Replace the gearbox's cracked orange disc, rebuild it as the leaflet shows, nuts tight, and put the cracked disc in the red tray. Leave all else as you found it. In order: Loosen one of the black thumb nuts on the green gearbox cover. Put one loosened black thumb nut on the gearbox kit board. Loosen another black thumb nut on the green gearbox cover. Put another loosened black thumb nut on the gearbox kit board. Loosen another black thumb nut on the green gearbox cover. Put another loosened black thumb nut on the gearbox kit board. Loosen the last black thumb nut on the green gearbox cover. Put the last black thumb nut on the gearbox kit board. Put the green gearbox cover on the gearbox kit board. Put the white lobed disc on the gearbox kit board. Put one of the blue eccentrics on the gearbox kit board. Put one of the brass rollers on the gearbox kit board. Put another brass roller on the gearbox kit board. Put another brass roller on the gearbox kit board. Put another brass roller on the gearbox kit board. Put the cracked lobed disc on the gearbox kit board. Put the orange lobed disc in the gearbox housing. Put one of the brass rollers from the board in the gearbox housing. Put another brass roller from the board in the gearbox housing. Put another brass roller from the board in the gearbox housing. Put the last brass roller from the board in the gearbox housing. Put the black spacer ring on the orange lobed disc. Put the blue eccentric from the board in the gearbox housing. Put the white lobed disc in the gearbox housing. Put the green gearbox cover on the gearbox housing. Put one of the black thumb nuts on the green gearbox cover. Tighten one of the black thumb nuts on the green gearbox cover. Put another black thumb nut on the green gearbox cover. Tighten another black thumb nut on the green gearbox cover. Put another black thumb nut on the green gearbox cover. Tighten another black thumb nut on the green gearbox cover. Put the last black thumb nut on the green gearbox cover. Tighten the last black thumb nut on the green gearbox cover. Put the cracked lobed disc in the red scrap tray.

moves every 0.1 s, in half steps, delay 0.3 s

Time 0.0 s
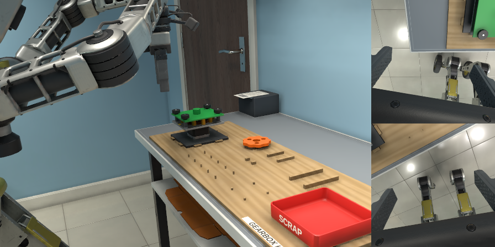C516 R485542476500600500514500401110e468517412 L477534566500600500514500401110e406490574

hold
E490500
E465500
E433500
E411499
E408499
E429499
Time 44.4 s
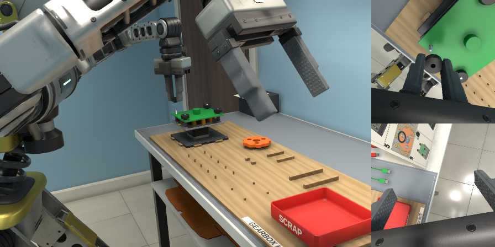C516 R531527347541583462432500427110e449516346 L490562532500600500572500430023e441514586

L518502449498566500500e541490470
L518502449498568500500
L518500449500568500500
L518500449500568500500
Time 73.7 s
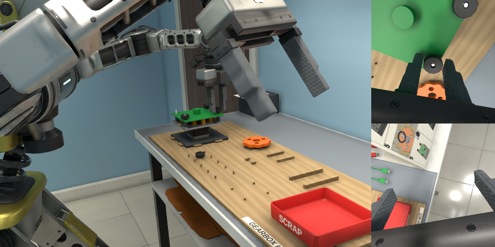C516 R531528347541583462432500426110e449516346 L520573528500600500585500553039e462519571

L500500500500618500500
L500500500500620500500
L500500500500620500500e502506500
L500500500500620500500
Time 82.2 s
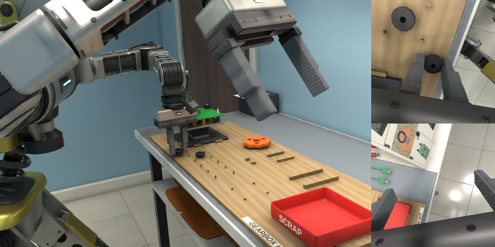C516 R531527347541583462432500426110e449516346 L489594495500600500407500463025e470532564

L500500500500502500509
L500500500500500500500
hold
L500498500
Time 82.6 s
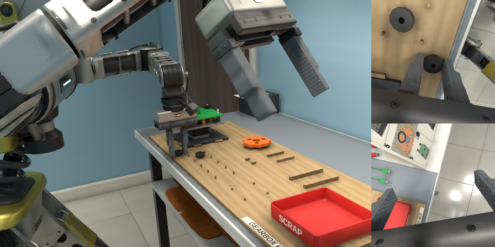C516 R531528347541583462432500426110e449516346 L489594495500600500407500463034e470532564

L500480500
L502458500
L502432500
L500414500
L500398502500504500500
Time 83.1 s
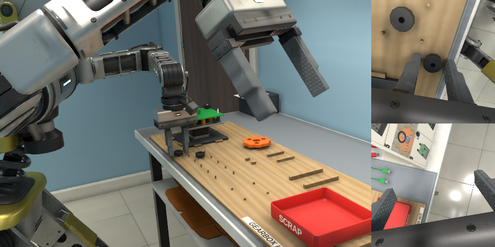C516 R531528347541583462432500426110e449516346 L489591495500600500407500463034e469530564

L502396508500512500500e490446502
L505420518500532500500
L509450530500552500500
L508480536500564502500
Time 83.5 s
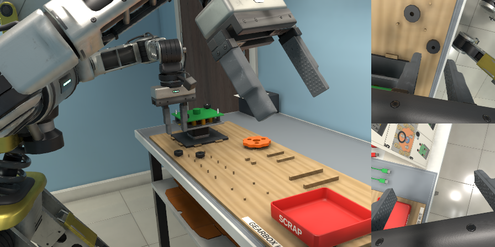C516 R531527347541583462432500426110e449516346 L490569496500600500406500467034e468521565

L508494538500568502500
L510500538500568500500
L510502538500568500500
L510502538500570500500e481506521
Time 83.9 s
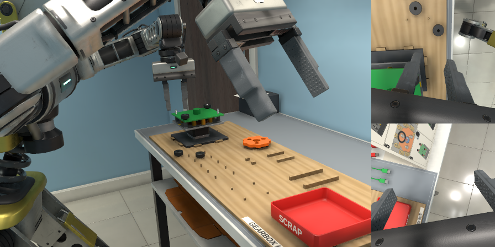C516 R531528347541583462432500426110e449516346 L491562503500600500400500510034e465520569

L510500538500570500500
L508500538500566498500
L508504536500562498500
L507518528500552500500
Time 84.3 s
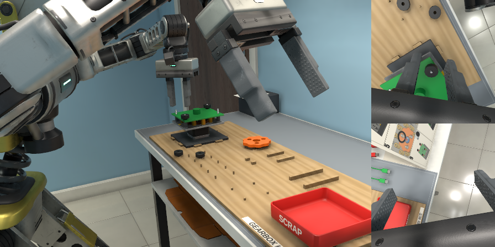C516 R531528347541583463432500426110e449516346 L494562511499600500418500557034e461523574

L505530520500538500500
L502538510500520500500
L502536504
L500534500
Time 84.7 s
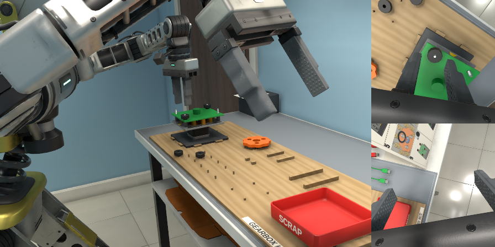C516 R531527347541583462432500426110e449516346 L495565517500600499443500582034e458526577

L500530500
L500518500500500500500
hold
L500500500
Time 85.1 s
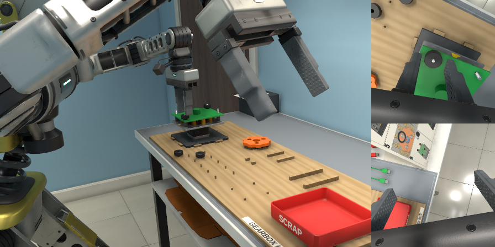C516 R531528347541583462432500426110e449516346 L495573518500600500447500585034e457530578

hold
L500500500500500500480
hold
hold
hold
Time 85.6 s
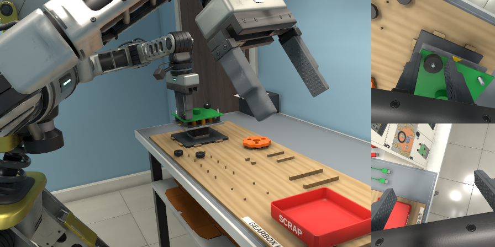C516 R531528347541583462432500426110e449516346 L495574518500600500447500585029e457530578

L500500500500492500500
L500500500500452500500
L500500500500406500500e500488498
L500500500500384500500
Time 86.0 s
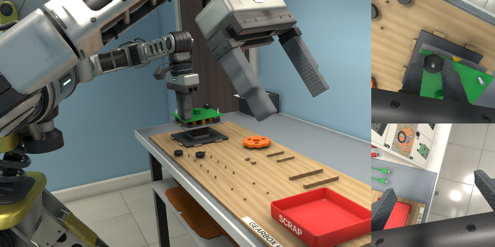C516 R531528347541583462432500426110e449516346 L495574518500600500446500584025e457530578

L500500500502380500500
L500500500502380500500
L500500500500382500500
L500500500500382500500e500490498
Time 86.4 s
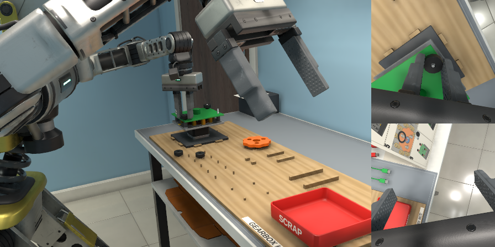C516 R531527347541583462432500427110e449516346 L495574518500600500403500523025e457529578

L500500500500380500500
L500500500500380500500
L500500500500380500500
L500500500500380500500e498494502
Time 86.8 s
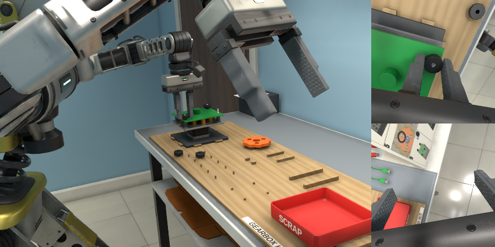C516 R531528347541583462432500427110e449516346 L495574518500600500427500431025e456527578

L500500500500380500500
L500500500500380500500
L500500500500380500500e498490500
L500500500500380500500
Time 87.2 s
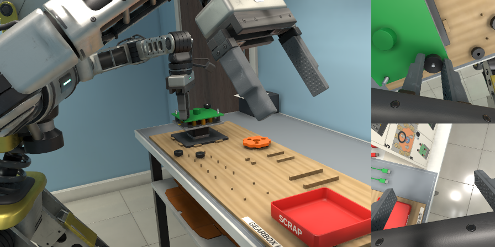C516 R531527347541583462432500426110e449516346 L495574518500600500506500400025e456527578

L500500500500380500500
L500500502500380500500
L500500502500382500500e498490500
L500500502500382500500
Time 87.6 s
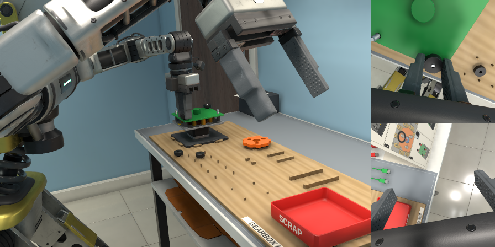C516 R531528347541583462432500427110e449516346 L495574518500600500574500433025e456525578

L500500502500388500500
L500500502500428500500
L500500502500472500500
hold
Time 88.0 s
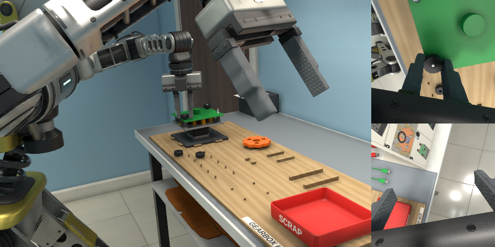C516 R531528347541583462432500427110e449516346 L495574518500600500599500512025e456524578

hold
L500500502500506500514
L500500502500518500510
L500500500500558500500
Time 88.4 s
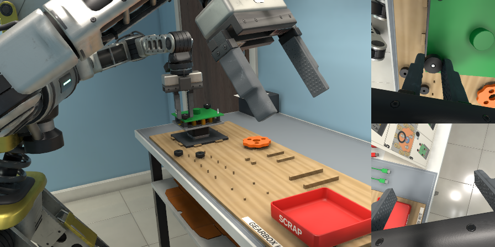C516 R531528347541583462432500427110e449516346 L495574518500600500597500524025e456524579

L500500498500596500500e502500498
L500500498500616500500
L500500500500620500500
L500500500500620500500
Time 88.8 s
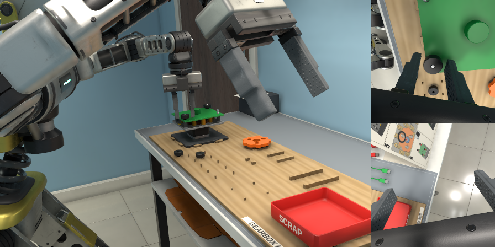C516 R531528347541583462432500426110e449516346 L495574518500600500599500485034e456524579

L500500500500618500500e502502498
L500500500500618500500
L500500500500620500500
L500500502500620500500
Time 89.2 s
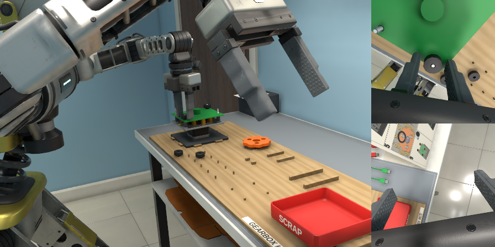C516 R531527347541583462432500426110e449516346 L495574518500600500542500409034e456526578

L500500500500620500500e500500500
L500500500500620500500
L500500500500620500500
L500500500500618500500
